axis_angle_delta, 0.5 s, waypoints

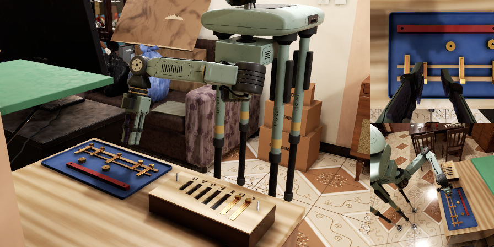R 670 -159 113, 34 0 -94, 0 -100 -1, 30. Base. Camera 1513 684 612, -76 -55 -35, -59 81 0

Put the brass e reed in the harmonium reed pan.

position: -2.2 -19.5 -2.4; rotation: -0.38 -0.90 0.20 0.8
base: 0.0 0.0 0.0
